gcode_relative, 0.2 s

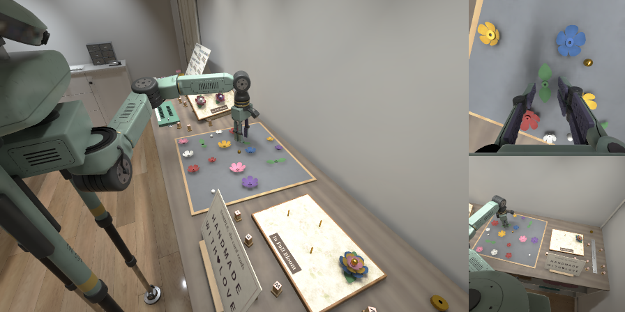R 739 217 904, 0 0 -100, -90 -43 0, 40. Base. Camera 397 -567 1406, 29 76 -58, 92 -38 -4

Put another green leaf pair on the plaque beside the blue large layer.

G91 G1 X0.4 Y-0.1 Z-11.4
